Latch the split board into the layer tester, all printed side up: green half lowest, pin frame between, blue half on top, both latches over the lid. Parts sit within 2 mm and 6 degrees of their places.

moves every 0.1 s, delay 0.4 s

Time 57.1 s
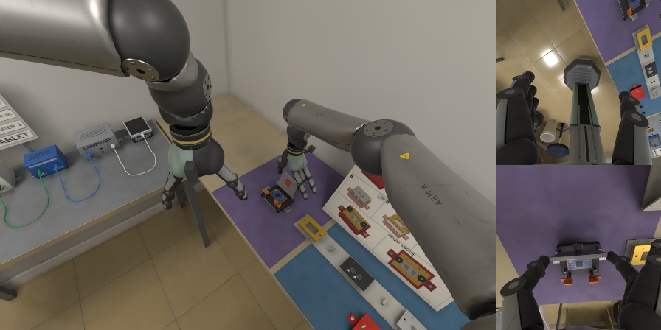C546 R540660386501600499559498419088t500445645i523602630m500550647r477602630e558562319 L478589317500600500600500499126t500576645i523426647m500426647r477426647e407499295

Rt500501500i500499501m500496500
Rt500503500i500496504m500492500r500495504
Ri500494505r500494505
Rt500504500i500494505m500492500r500494505
Rt500505500i500494505r500494505
Ri500494505r500494505
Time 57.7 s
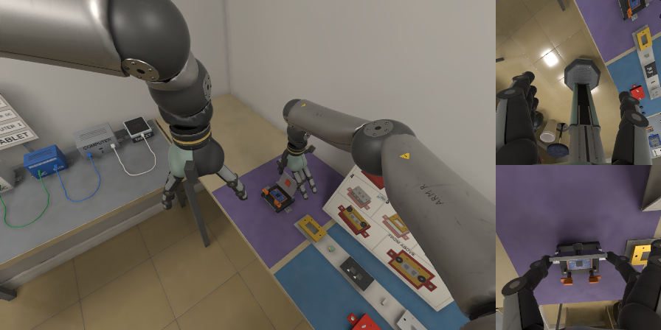C546 R540660386501600499559498419083t500449645i523602629m500549646r477602629e558562319 L478589317500600500600500499126t500576645i523426647m500426647r477426647e408499295

R499499496i500494504r500493505
R494497492i500499501r500495503
R488496487
R484498485i500499500r500498501
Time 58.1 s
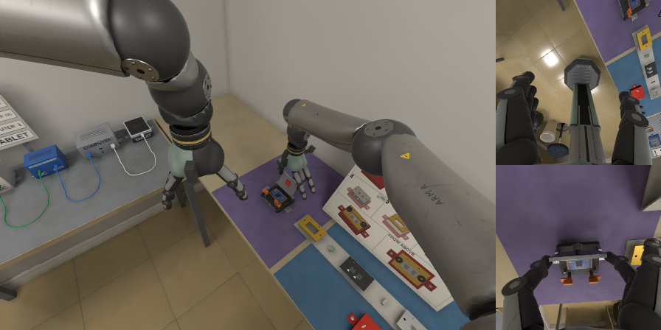C546 R540660386501600499559498419081t500449645i523596634m500548646r477596635e558562319 L478589317500600500600500499126t500576645i523426647m500426647r477426647e407499295

R484502485t500505500i500500499m500492500r500497501
R484506486t500499500i500507494m500504500r500513491
R485509487t500499500i500511491m500505500r500515489
R489508490
